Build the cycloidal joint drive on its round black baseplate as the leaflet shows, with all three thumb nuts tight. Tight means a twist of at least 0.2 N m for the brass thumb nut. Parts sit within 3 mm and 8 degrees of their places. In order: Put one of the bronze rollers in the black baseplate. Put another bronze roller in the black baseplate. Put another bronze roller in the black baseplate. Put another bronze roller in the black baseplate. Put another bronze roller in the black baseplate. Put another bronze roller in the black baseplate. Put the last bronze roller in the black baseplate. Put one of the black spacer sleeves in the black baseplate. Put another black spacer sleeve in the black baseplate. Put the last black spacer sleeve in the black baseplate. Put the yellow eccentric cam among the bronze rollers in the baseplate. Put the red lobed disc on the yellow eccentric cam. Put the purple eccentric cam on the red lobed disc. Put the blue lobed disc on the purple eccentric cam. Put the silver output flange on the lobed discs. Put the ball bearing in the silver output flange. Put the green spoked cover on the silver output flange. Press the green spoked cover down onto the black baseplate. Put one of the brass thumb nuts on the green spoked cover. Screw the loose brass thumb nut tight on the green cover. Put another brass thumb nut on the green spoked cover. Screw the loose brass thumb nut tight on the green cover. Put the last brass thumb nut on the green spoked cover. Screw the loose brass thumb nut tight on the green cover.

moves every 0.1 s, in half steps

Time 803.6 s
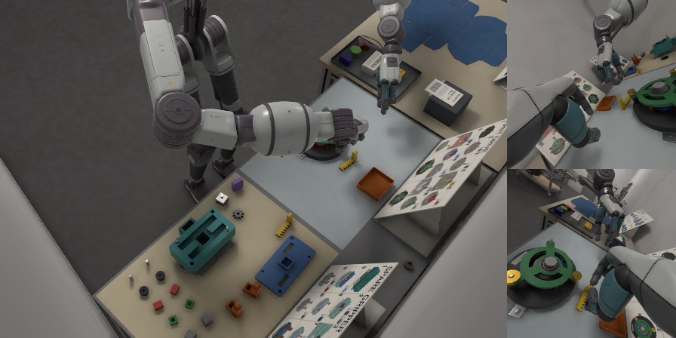C557 R583826486500600500574500568004t524540633i527575636m509554589e458751448 L617822527499588453501547588019t522469653i523415655m509446592e618738677

R461460438500534500500t500485502i498516500e431460476
R448470422501540498500t500491501e416462476
R438486409501544498500t500497500e407470480
R436494405500544500500e409478487
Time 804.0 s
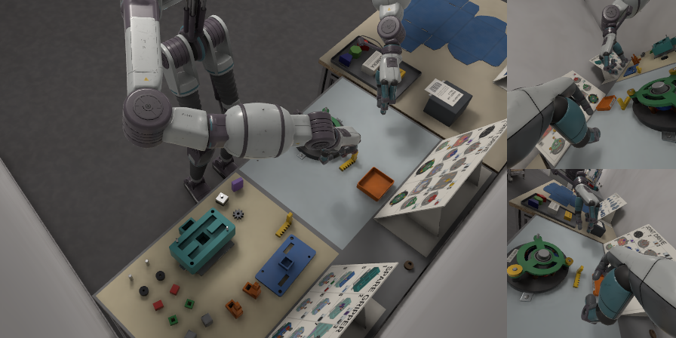C557 R572821470501600500590499543020t524530634i526587635m508554593e441744444 L617822527499588453501547588019t522469653i523415655m509446592e618738677

R436498405500544500500e413480492
R439498405500546500500e417480496
R436502405500546500500e422484497
R438500403500544500500e425488499
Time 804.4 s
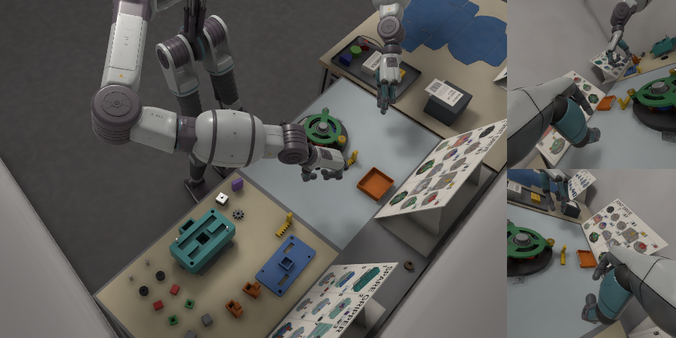C557 R558821450501600500599499511020t524530634i526587635m508554593e424740443 L617822527499588453501547588019t522469653i523415655m509446592e618738677

R438500403500544500500e429490503
R439498405498544499500e435490506
R436500405497546500500e440492507
R435502406499546502500e445496509
